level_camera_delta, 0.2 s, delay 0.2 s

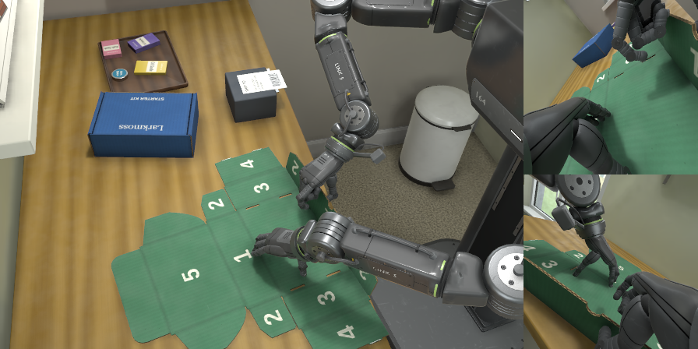R 129 903 731, -3 95 -31, -86 -18 -47, 26, tips 12 13 90, 13 67 91, 5 36 63, -8 34 56, -18 33 50. L 57 946 628, -3 100 1, 79 3 -61, 81, tips 13 10 103, 18 -89 104, 3 -91 105, -11 -90 102, -24 -88 86. Base. Camera 958, 1 74 67, 100 -1 0

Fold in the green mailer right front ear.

R511512527504496501506t501495503i499505502m500500500r500500500l500500500 L502512500499501497493t500494501i500500500m502505502 B500500500
